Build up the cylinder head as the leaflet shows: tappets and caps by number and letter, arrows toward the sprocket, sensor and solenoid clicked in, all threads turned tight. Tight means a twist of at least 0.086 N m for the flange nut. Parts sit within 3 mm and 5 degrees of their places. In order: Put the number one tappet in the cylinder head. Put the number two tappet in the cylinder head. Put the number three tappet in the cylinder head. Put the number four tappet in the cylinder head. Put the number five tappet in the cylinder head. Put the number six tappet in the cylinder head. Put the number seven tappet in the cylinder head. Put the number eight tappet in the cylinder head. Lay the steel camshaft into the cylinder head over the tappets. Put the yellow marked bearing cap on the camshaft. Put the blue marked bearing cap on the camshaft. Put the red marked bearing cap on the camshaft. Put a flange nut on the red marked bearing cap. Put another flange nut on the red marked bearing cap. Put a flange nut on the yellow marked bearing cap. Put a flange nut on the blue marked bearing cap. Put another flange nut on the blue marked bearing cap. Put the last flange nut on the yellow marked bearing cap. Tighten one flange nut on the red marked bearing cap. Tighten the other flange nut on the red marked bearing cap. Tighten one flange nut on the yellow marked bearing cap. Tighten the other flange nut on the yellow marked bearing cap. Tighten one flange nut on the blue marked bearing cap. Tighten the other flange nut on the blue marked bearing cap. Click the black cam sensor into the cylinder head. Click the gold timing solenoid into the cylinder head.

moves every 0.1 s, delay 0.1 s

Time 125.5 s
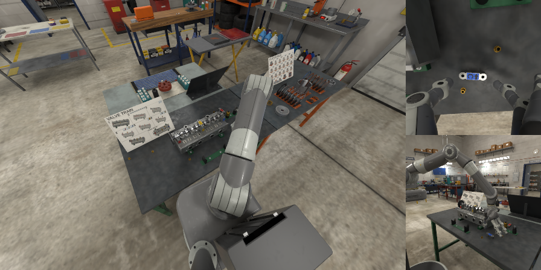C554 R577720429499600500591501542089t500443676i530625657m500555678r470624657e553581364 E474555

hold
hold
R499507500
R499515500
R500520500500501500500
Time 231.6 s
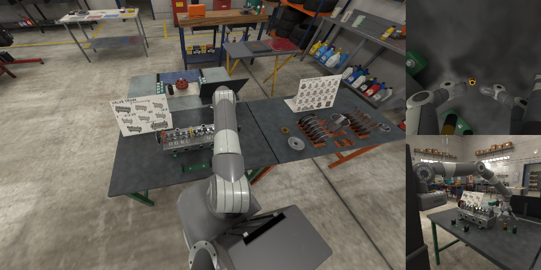C554 R536731456500600500543500590024t500476658i530624657m500522660r470622659e526605375 E474555

hold
hold
R500504500500497500500
R501509500500494500500
R501512499500494500500
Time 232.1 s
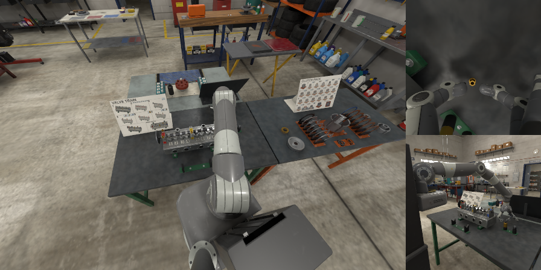C554 R536732456500600500541500591024t500476658i530624657m500522660r470622659e526606376 E474555

R500512499501496500500
R500510500501498500500
R500508500
R501505500
hold
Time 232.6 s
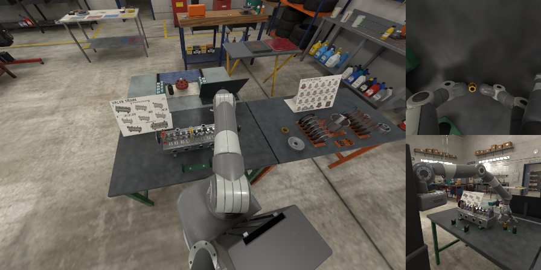C554 R536737456500600500536500593023t500476658i530624657m500522660r470622659e527611376 E474555

Rt500504500m500496500r500502498
Rt500505500m500495500
hold
Rt500503501m500496501
Rt500503501m500496501
Rm500496501
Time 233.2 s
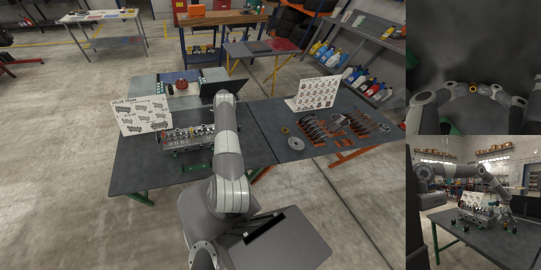C554 R536737456500600500536500593013t500481657i530624657m500517660r470621660e527611376 E474555

Rt500504500m500495500
Rt500500499i500499501m500498498
Rt500501498i500494505m500496497r500499501
Ri500493506r500495504
Rt500503499i500492506m500495498r500493505
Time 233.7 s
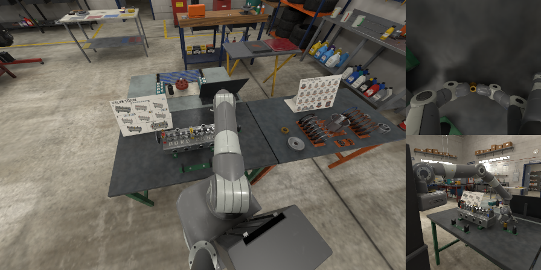C554 R536737456500600500536500593010t500482657i530621660m500515659r470621661e527610376 E474555

Ri500492506r500492506
R499501499i500492506r500492506
Ri500492506r500492506
hold
R499501498t500502499i500492505r500492506
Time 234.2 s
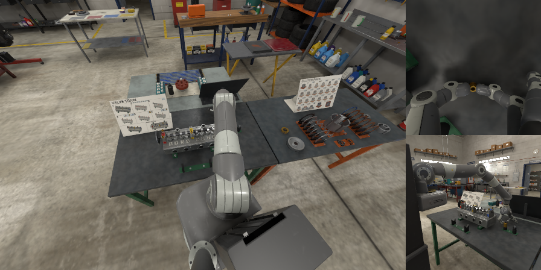C554 R536737456501600502536498593009t500482657i530615665m500514660r470615665e527610376 E474555

R499499498i500492505
R499494497i500492505r500494504
R499486497i500492505r500498501
R500475499i500492505
R499460500499499500500i500494503r500498501
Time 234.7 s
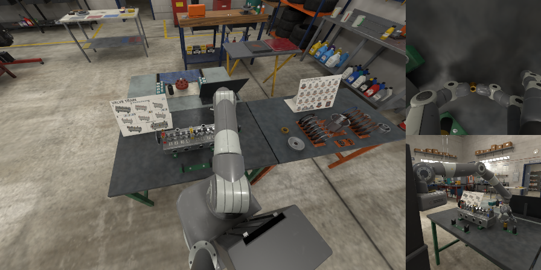C554 R536732456500600501536499593009t500482657i530606671m500514660r470609669e526606375 E474555

R497450497499497500500r500495503
R490451491499492500500
R481459484499485500500
R472468478499478500500i500499501r500497502
R466473473499473500500e494460483
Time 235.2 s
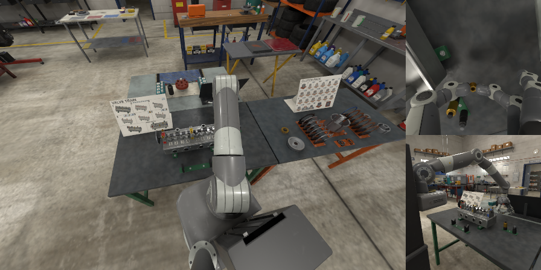C554 R530709451500600501519499598009t500482657i530601673m500514660r470605671e524584371 E474555

R464475470499470500500
R464475469499470500500
R463476469499470500500
R463476469499470499500
R463475470499470499500
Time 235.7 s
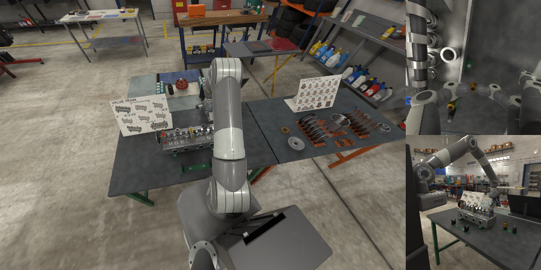C554 R510695434500600501463499593009t500482657i530600674m500514660r470603673e520563360 E474555

R463476470499470500500
R463480469499470500500
R463485469499471500500
R464492471499473500500
R467498473499476500500
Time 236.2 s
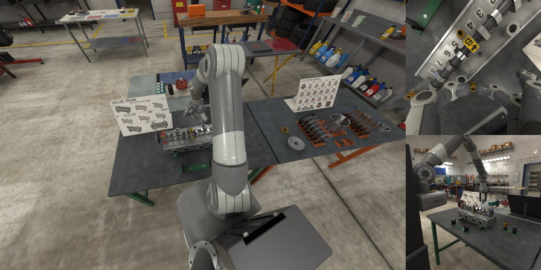C554 R490684417500600501418499558009t500482657i530600674m500514660r470603673e516549349 E474555

R474502478499481500500
R481504484499486500500
R489507491499492500500
R494509496499497500500
R498506499
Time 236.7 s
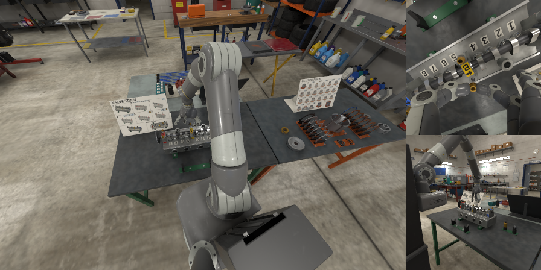C554 R479686408500600500406500533009t500482657i530600674m500514660r470603673e513547346 E474555

R500502500
R501501500
hold
hold
R500500500
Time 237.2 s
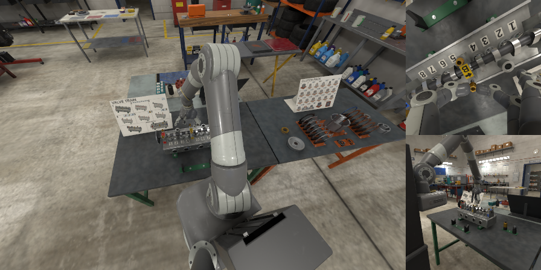C554 R479688408500600500406500533009t500482657i530600674m500514660r470603673e512548347 E474555

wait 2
R500503499
R501506499
R501506499
R501505499
R500505499
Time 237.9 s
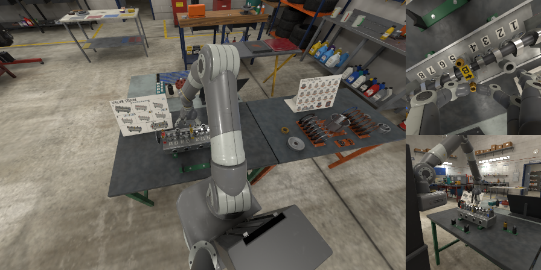C554 R479690408500600500406500533009t500482657i530600674m500514660r470603673e512549348 E474555

R500504500501501500500
R500502501500512500500
R500501500500523500500
R500501500500527500500
R500500500500527500500
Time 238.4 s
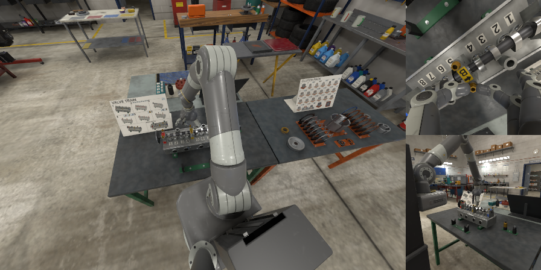C554 R479691408500600500413500549009t500482657i530600674m500514659r470603673e510549348 E474555

R500500500500518500500
R500500500500508500500
hold
hold
Rm500496499r500501499
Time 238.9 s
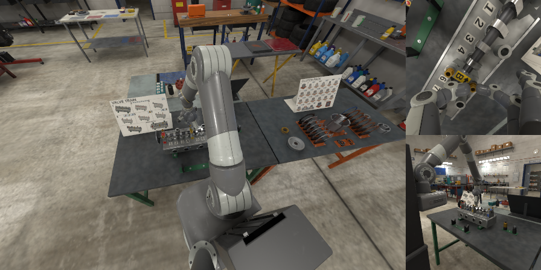C554 R479691408500600500430500572009t500482657i530600674m500514660r470603673e507549347 E474555

Rt500501500m500499500r500500499
Rt500499500m500501500r500500501
Rt500498500m500502500
R500500500t500496500m500503500
Rt500495500m500504500r500499500
Ri500502499m500504500r500501499
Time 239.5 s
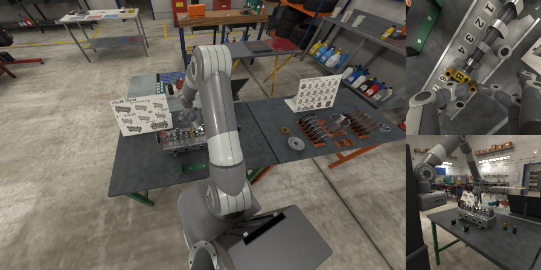C554 R479691408500600500430500572014t500479657i530600674m500517660r470603673e507549347 E474555

Rt500498500i500513492r500509494
Ri500516490m500502500r500517488
Ri500516489r500517488
R500499500i500513490
R500494500i500510492r500507494
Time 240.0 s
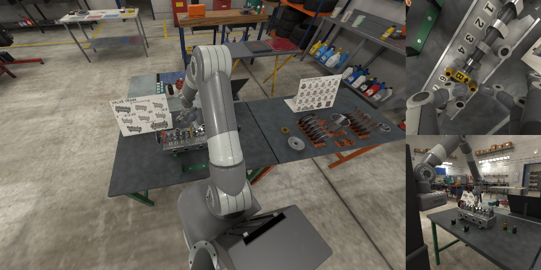C554 R479691408500600500430500572021t500477657i530616664m500521660r470619662e507549347 E474555

R500489500r500504496
R501487499
R500487500r500502498
R500492500i500501499
hold
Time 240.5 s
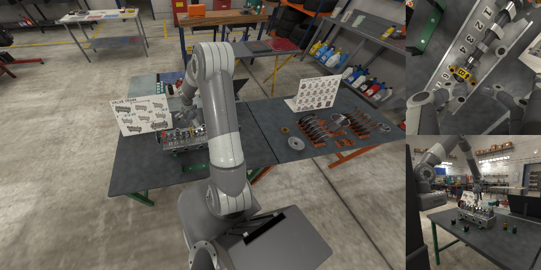C554 R479685408500600500430500572021t500477657i530624658m500521660r470624657e508546344 E474555

hold
R500497500
R500494500
R500494500
R500495500
hold
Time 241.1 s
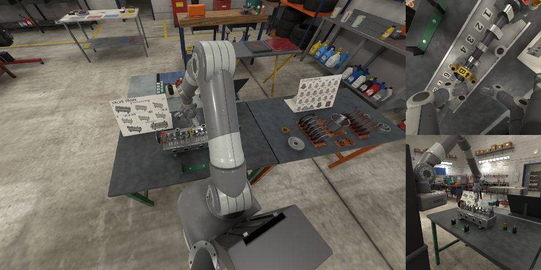C554 R479683408500600500430500571021t500477657i530625657m500521660r470624657e508545343 E474555

hold
R500500500
hold
Rt500500501m500501500
Rt500492508m500508507
Rt500472519m500529518
Rt500447520m500547519
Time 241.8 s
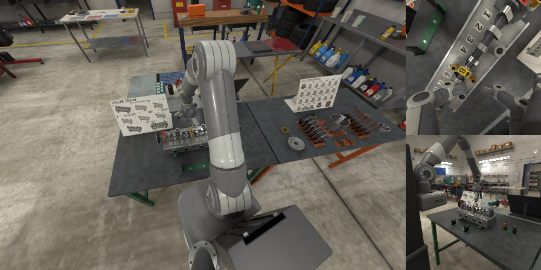C554 R479683408500600500430500572029t500473662i530625657m500525664r470624657e508545343 E474555

Rt500444512m500555511
Rt500455501
Rm500525497
Rt500488497
hold
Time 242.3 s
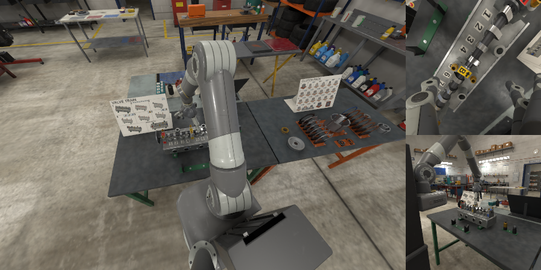C554 R479683408500600500430500572152t500410677i530625657m500587679r470624657e508545343 E474555

Rt500502499m500497499
R498498500500498500500t500511500m500488500
R494496499500494500500m500488500
R488496497500486500500t500510499m500489500
R481497496501477501500t500508499m500489500
